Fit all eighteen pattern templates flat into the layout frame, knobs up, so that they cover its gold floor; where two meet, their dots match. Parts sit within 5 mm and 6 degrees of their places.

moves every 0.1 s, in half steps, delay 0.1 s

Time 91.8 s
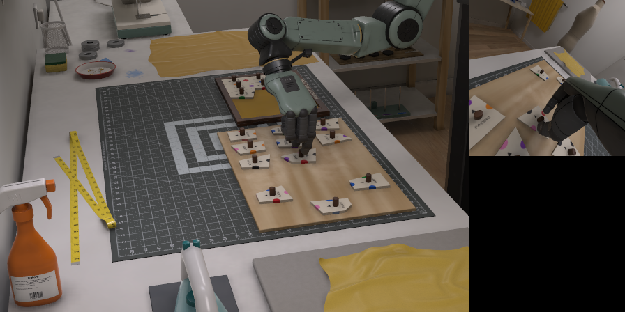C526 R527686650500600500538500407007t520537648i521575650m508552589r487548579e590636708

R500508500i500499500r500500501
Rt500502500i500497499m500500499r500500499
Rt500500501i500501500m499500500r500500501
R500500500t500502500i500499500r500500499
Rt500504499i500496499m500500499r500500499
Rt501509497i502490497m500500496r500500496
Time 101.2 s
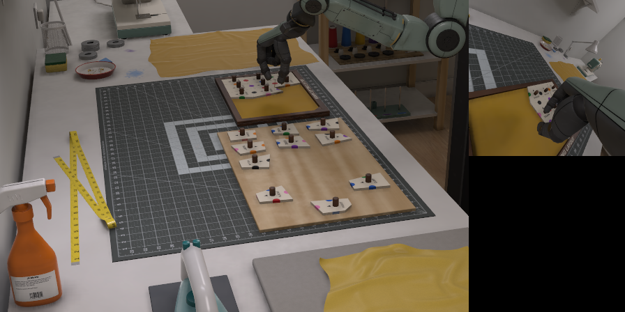C526 R520678738501600501417500556013t520534649i521580650m508552590r487548579e628650727

R530502426497426500500t500501500i499500501
R532502428497426500500i499501500
R533500426497426500500i500499500m499500500
R533500426497426500500
R530502426497426500500
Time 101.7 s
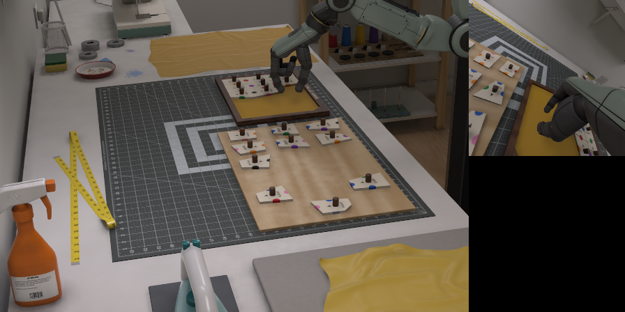C526 R528678719500600501400500496012t520535649i520579650m508552589r487548579e639651727

R530502426497428500500
R532500425497426500500
R530500426497426497500
R530500426497426497500
R530502426497426497500
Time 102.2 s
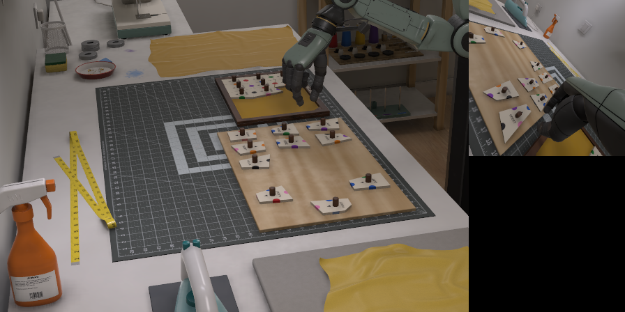C526 R538678697499600501432500427011t520535649i521578650m508552589r487548579e635651727

R532502428497428497500
R530500432497432497500
R525500439499438499500
R519504450499450499500
R516508461497460497500
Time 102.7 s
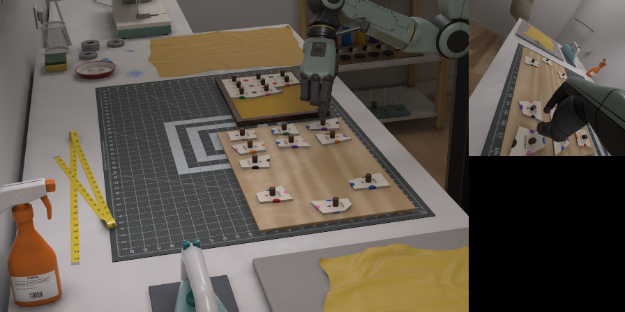C526 R545678680499600501482500402011t520535649i521578650m508552589r487548579e625650725

R513512472497472497500
R508514479499480499500
R506514486501488499500
R503510494500494500500
hold
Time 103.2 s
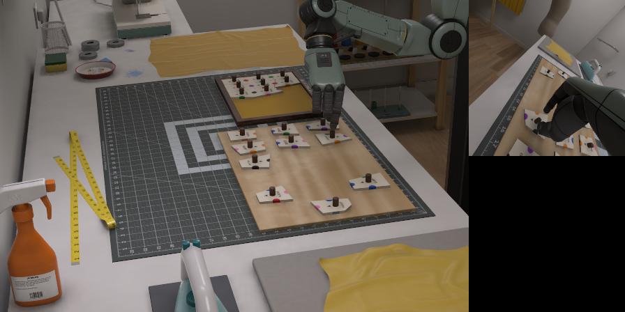C526 R547682674499600500504500400011t520535649i521578650m508552589r487548579e621649723

R500502500
hold
hold
R500510500
R500522500t500502500i500499500
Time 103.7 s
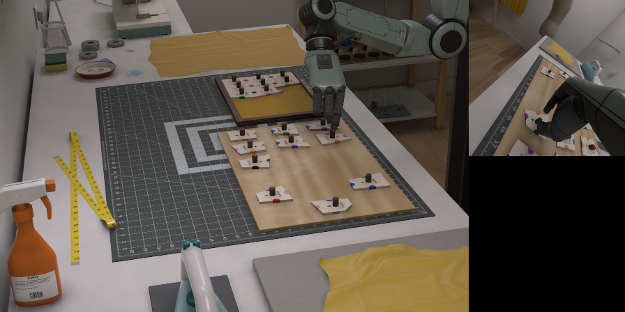C526 R547683674500600500504500400011t520535649i521578650m508552589r487548579e622649723

R500524500
R501520501t500507499i500495499m500500498r500500498
R501514501t500503500i500498500m500500501r500500501
R500508500500500500500t500501500i499500500r500500501
R500504500t500503499i500497499m500501500r499500500
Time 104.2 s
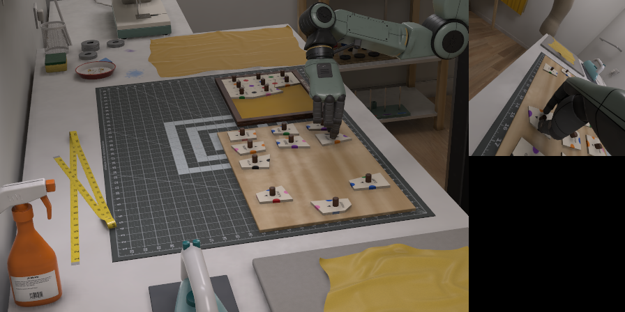C526 R547688674500600500504500400005t520539649i521575650m508552589r487548580e623649724

Rt499500500i500500501m500501500r500500501
Rt500502500i501497500r500499500
R500500500t500503501i500498501m500500501r501500500
Rt500504500i500495500
Rt500505500i500495500
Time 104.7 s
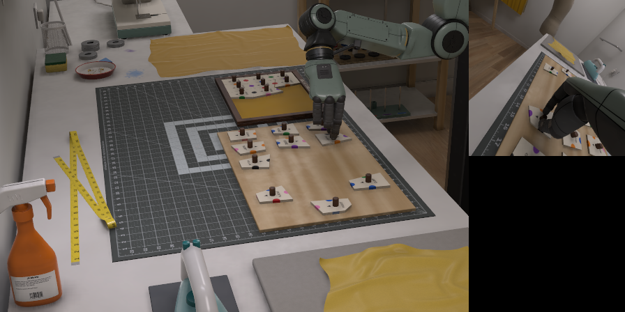C526 R547688674500600500504500400001t520542649i521572650m508553589r487548579e623649724

Rt500503500i501494500
Rt500504499i500496499
Rt500508497i501493497m500500497r499500498
Rt501511496i502490496m500500496r500500496
hold
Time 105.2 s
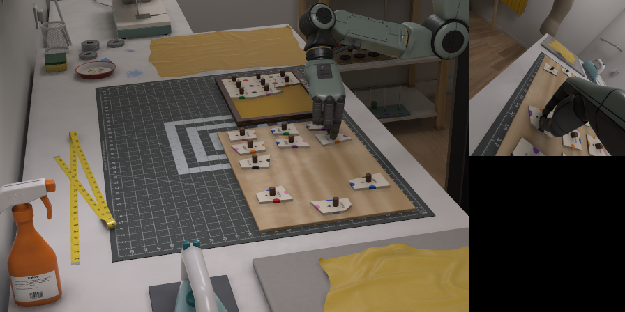C526 R547688674500600500504500400000t519544648i522570650m508553586r487549577e623649724

Ri502490497m500500496r500500496
Rm500500496r500500497
Rr500500497
Rm500500496r500501497
R500498500
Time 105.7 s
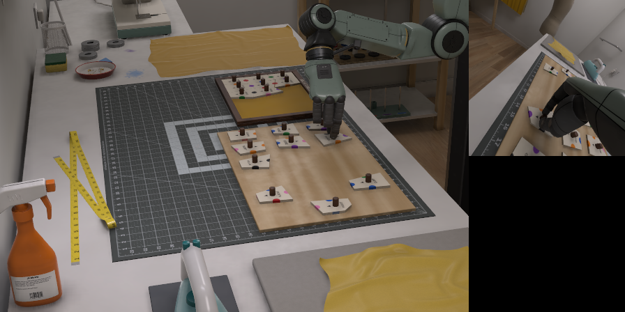C526 R547688674500600500504500400000t519544648i522570650m508553582r487549572e623649724

R500492500t502510497m500500496r500501497
R500486500
R498476504500504500500m500500497r500501497
R498468510500510500500
R498468518500520500500m500501498r499501498
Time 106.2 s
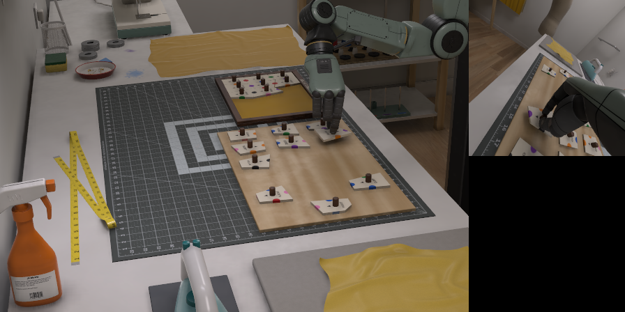C526 R547683675500600500500500400000t520544648i522570650m508553577r487550568e623649724

R496474528500532500500
R491482541500544500500
R488488552500556500500
R487496560501566499500
R487500566501574499500
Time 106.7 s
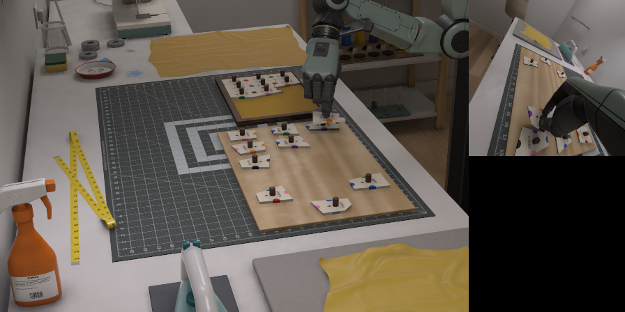C526 R545678687500600500455500411000t520544648i522570650m508554576r486551567e633651727

R487500569501576501500
R485500570501576501500
R485500570501576501500
R485500570503576500500
R487502569503576500500
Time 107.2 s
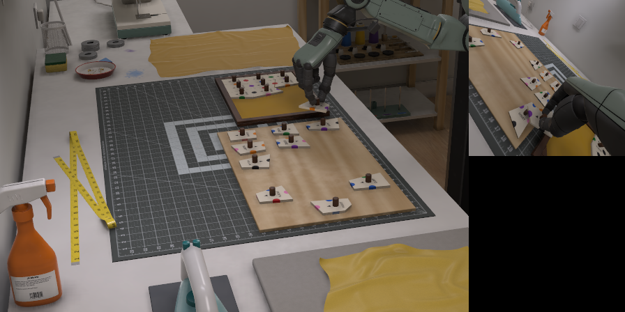C526 R541678707501600499407501463000t520544648i522570650m508554576r486551567e647650728

R484502569504578502500
R484500569504578502500
R484498569501576501500
R484500569503576500500
R484502569504576499500
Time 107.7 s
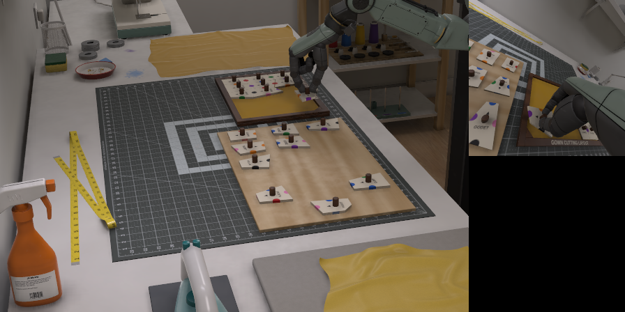C526 R537678726500600499406501535000t520544648i522570650m508554576r486551567e647650728

R484500569503576500500
R485500570503576500500t503510497r500501500
R485500570504578499500
R484500569503576497500
R484500563501570499500
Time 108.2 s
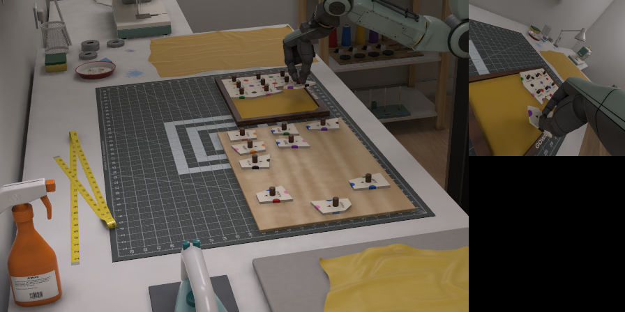C526 R533679745500600499454501589000t520544648i522570650m508554576r486552567e632650727

R486500556501562499500
R491504546503552497500
R493512536503542497500
R493522525501530499500
R495526518501520499500
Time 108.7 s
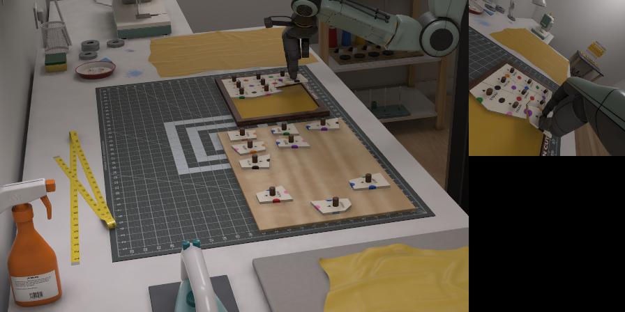C526 R530681757500600499498501600000t520544648i522570650m508554576r486552567e618649727

R498524513501512499500
R500518506500506500500
hold
hold
R500500500501500501500
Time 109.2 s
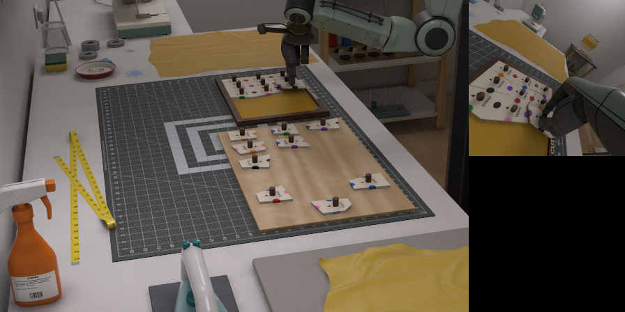C526 R530685759500600500504500600000t520544648i522570650m508554576r486552567e616648727

hold
hold
R500502500500496500500
R501504499500494500500
R501506499500496500500
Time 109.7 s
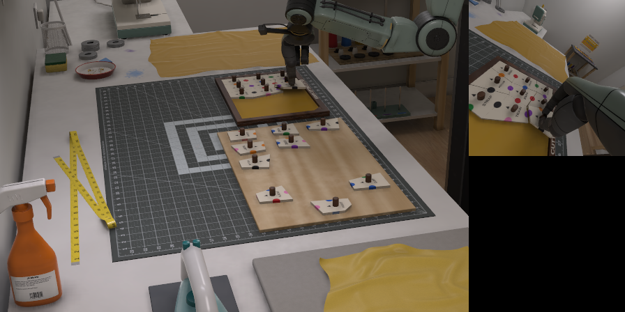C526 R530686759500600500502500600000t520544648i522570650m508554576r486552567e618649727

R500508500
R500510500
R500508500
R500506503500498500500
hold
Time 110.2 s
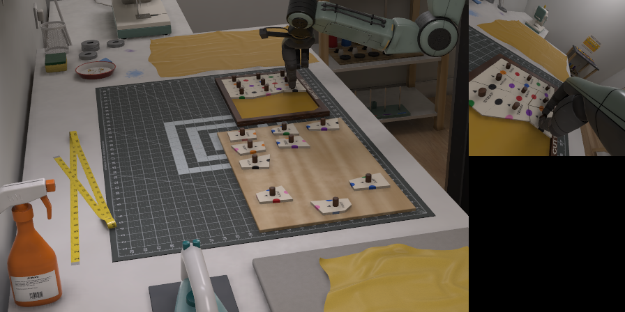C526 R530688759500600500500500600000t520544648i522570650m508554576r486552567e618649727

R500500503
hold
hold
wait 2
Rt501505499i500495499
Rt500499500i500499500
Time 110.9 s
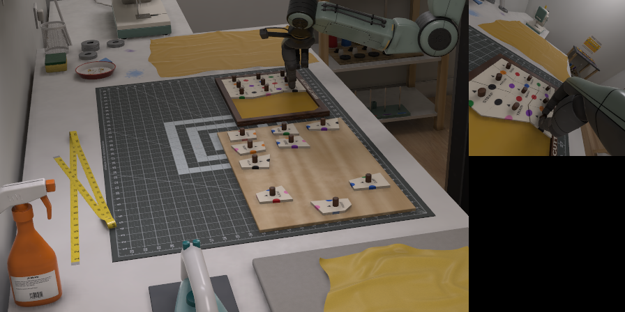C526 R530688759500600500500500600000t521544648i522570650m508554576r486552567e618649727

Ri500501500
hold
Rt500500499i500501500
Rt500499500i500501500
Rt500495500i499505500m500500501r500500501
Rt500490500i499509499m500501504r500498505
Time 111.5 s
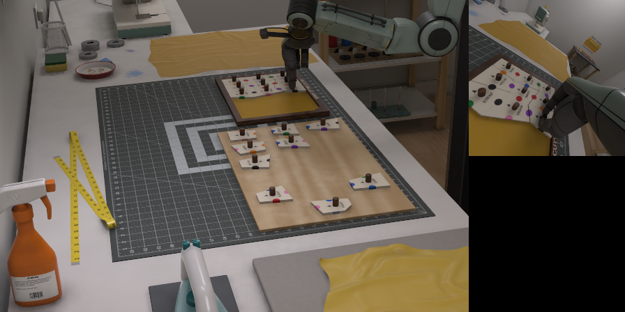C526 R530688759500600500500500600003t520541649i522573651m508554576r486552567e618649727

Ri499508499m500498508r500499506
Rt499494500i499504500m500499505r500499506
Rm500499507r501499506
Rm500500506r501499505
Rm500500506r501498505
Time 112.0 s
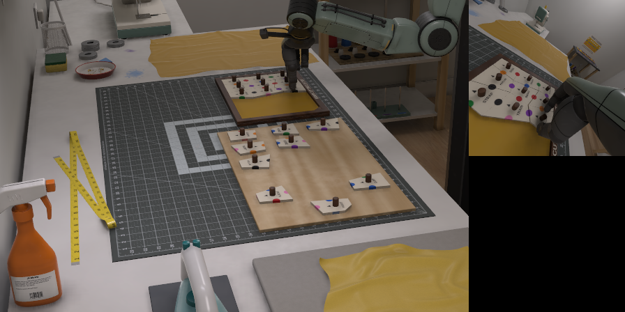C526 R530688759500600500500500600015t519532649i521581650m508553584r486550576e618649727

Rr500499503
Rm500500502
hold
hold
R500490500
R501480499
